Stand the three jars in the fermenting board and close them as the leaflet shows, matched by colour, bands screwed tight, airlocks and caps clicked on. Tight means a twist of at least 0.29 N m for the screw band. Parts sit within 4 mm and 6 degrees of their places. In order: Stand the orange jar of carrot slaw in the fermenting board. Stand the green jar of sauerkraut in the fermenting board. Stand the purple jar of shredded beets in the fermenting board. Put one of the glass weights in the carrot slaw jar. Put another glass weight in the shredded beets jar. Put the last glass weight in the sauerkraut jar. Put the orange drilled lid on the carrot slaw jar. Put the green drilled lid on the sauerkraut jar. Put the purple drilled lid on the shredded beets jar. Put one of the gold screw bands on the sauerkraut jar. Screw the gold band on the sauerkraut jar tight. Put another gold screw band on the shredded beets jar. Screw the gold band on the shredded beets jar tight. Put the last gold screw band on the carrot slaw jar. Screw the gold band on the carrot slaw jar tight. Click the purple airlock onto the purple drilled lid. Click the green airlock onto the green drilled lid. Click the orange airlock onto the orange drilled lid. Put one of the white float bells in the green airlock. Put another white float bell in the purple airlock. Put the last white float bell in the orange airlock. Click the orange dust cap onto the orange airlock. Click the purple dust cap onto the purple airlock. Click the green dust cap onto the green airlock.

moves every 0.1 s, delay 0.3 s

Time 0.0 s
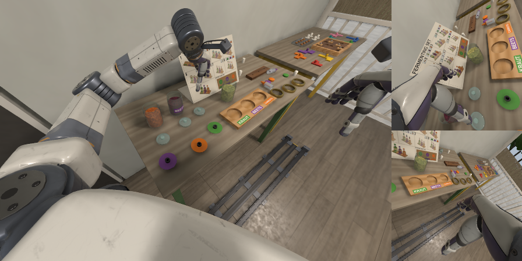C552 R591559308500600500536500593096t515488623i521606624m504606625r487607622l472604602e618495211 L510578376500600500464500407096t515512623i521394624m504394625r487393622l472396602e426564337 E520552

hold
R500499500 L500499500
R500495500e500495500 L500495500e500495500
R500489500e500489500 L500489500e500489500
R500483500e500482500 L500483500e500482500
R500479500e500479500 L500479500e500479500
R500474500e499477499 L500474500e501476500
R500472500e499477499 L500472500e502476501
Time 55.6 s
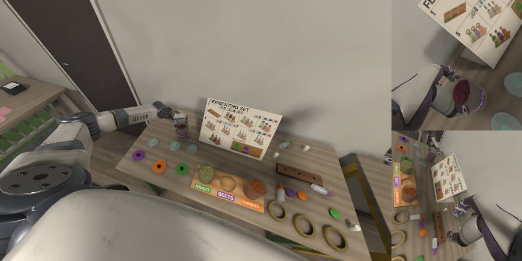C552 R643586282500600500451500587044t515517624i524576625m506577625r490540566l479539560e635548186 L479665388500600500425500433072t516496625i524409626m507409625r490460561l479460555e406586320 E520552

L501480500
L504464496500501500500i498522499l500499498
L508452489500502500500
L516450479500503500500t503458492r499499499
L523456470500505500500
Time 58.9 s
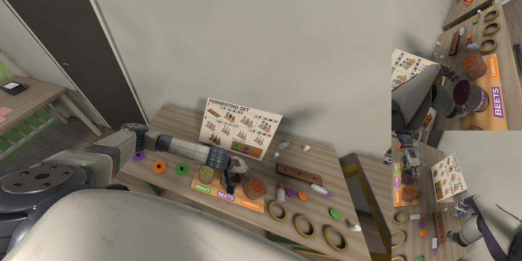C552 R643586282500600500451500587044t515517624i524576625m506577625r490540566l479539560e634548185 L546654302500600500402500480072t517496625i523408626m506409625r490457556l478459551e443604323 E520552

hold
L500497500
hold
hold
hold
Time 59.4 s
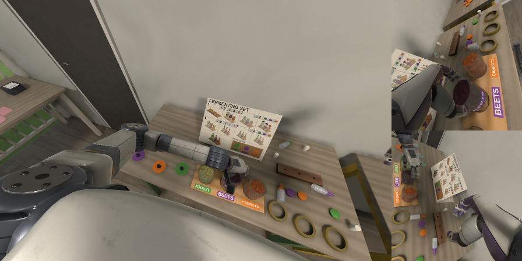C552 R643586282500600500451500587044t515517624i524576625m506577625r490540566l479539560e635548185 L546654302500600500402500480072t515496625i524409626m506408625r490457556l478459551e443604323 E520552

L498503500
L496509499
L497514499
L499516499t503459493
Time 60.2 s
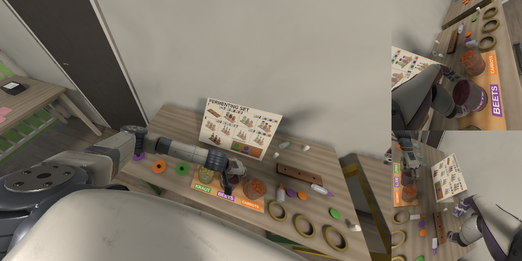C552 R643586282500600500451500587044t515517624i524576625m506577625r490540566l479539560e635548185 L545661302500600500402500480072t515496625i524409626m506408625r490457556l478459551e442607321 E520552

hold
L500500500t503468496i498517500m500515498
L500499500t501489500i499506500m500505500
Lt500501500i500499500m500499500
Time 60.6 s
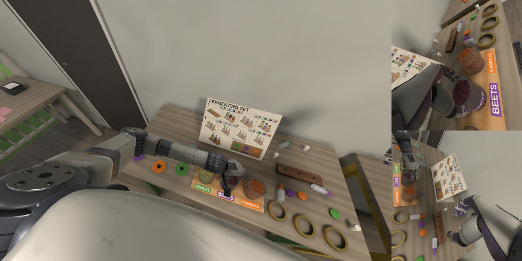C552 R643586282500600500451500587044t515517624i524576625m506577625r490540566l479539560e635548186 L545663302500600501402500480072t515496625i524408626m506408625r490457556l478459551e442607320 E520552

Lt500503500i500497500m500497500
Lt500504500i500495500m500495500
Lt500515498i500487499m500485500r500502504l500501502
Li500489499m500488500l500502505
Lt500509499i500495499m500494500r500502507l500501504
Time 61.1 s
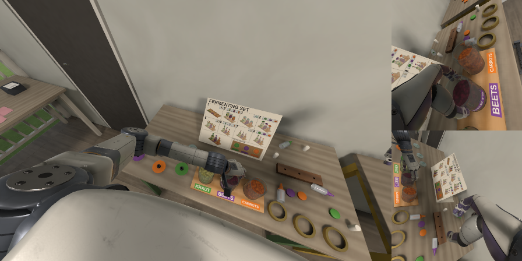C552 R643586282500600500451500587044t515517624i524576625m506577625r490540566l479539560e635548186 L545663302500600501402500480080t515499624i524405626m506405625r490457556l478459551e442607320 E520552

Lt500501500
L500501500r500500504l500500502
Lr500500502
Lr500500502
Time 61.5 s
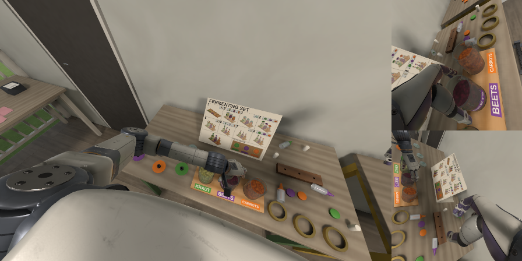C552 R643586282500600500451500587044t515517624i524576625m506577625r490540566l479539560e635548186 L545663302500600501402500480096t515513623i524395625m506394626r490460562l478460556e442607320 E520552

Lr500500502l501500502
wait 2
L499488500t500486501i500515501m500511500l500501501
L497476502
L489468513500499500500i500512500m500511500
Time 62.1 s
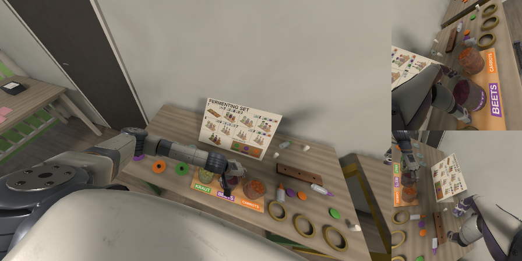C552 R643586282500600500451500587044t515517624i524576625m506577625r490540566l479539560e635548186 L545663302500600501402500480096t515511623i524396625m506395626r490459566l479460559e442608320 E520552

L478470525501497499500i500497500m500511500
L468479536502495499500m500512500e463476509
L462491540502494498500t500498498m500512500e457477504
L461502543502494498500t500491500m500512500e456480498
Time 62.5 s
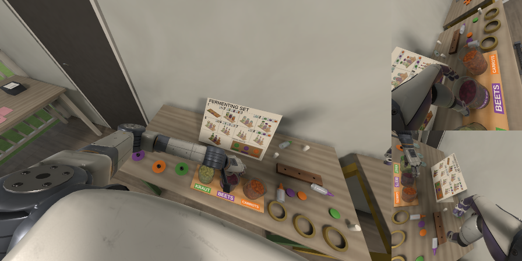C552 R643586282500600500451500587044t515517624i524576625m506577625r490540566l479539560e634548186 L541652307500600501402501478072t515496626i524409626m506408626r490459566l478461559e437602324 E520552

L461507544502494498500t500489500i500499500m500512500
L462511543502495499500t500489500m500506500
L461513543502495499500t500491500m500506500
L461514543502494498500t500491500i500499500
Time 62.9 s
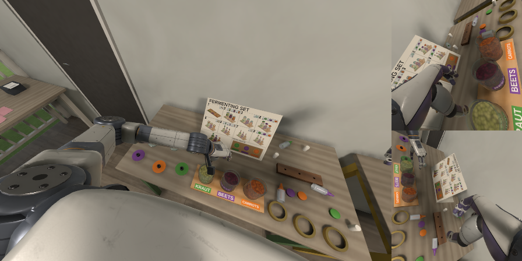C552 R643586282500600500451500587044t515517624i524576625m506577625r490540566l479539560e635548185 L527651323503600504405504470060t515489625i524404626m506424626r490459566l478461559e420594324 E520552

L462515542502494498500t500498499i500503500m500504499
L462518542502494498500t501487497i499511501m500509497r500500498l500499498
L464521540502495499500t500497500i500509500m500500499r500501500l501500500
L466528537502495499500t499499501i500510500m500498501r500500501
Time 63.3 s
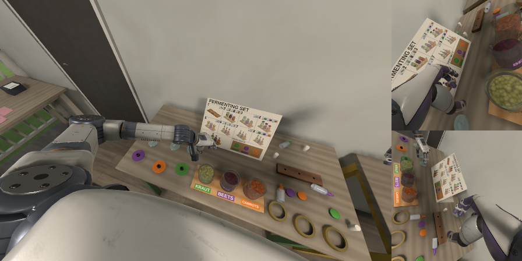C552 R643586282500600500451500587044t515517624i524576625m506577625r490540566l479539560e635548186 L512657341505600507407507463048t515479625i524403626m506430626r490459566l478461559e407589320 E520552

L471533532502496499500t499503501i500508499l500500501
L482534520502497499500i500509499e502507498
L492530510i500511500
L499519502t500498499i500506500m500501499
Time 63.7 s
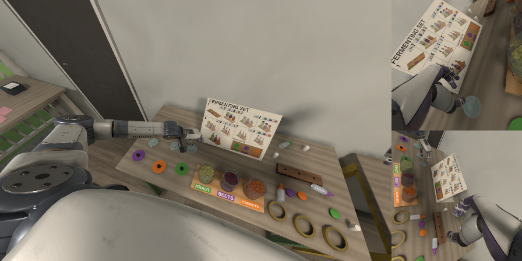C552 R643586282500600500451500587044t515517624i524576625m506577625r490540566l479539560e635548186 L497669357506599510410510457037t515476624i524418626m506430625r490460566l479461559e402587317 E520552

L499508500t501484496i499506499m500508497r500500498l501500499
Lt500501500i500505500m500499500r500500499l501500500
Lt500496500i500505500m500502500
Lt500509502i501503500m500495501r500500501l500500501
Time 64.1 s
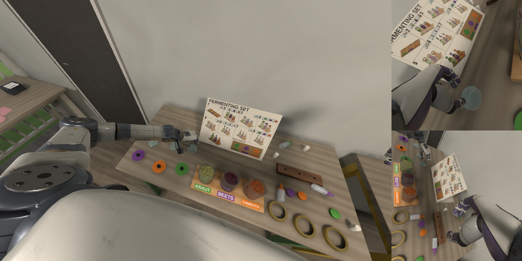C552 R643586282500600500451500587044t515517624i524576625m506577625r490540566l479539560e635548185 L496675358506599511411511457028t515472623i523426625m506432624r490460566l479461559e404590317 E520552

L500506501t500505501i500501500
L499516501
L499523500
L500524500
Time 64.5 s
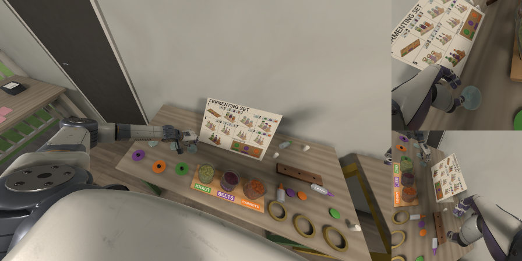C552 R643586282500600500451500587044t515517624i524576625m506577625r490540566l479539560e635548186 L496676358506599511411511456030t515475624i524430625m506430625r490460566l479461560e404590317 E520552

L500518500
hold
hold
hold
